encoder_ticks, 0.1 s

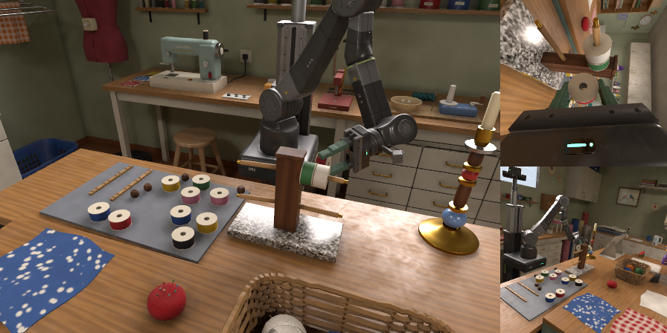R joints -58 43 107 -68 86 -126, 456 205 173, 63 -73 -25, 26 -11 96, 53. Torso joints 406. Base. Camera 1212 255 570, -84 -27 -48, -31 95 0
1383,2534,3265,1277,3024,617,53,406,0,0,2048

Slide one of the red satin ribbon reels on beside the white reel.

1358,2572,3185,1273,3051,508,43,406,0,0,2048
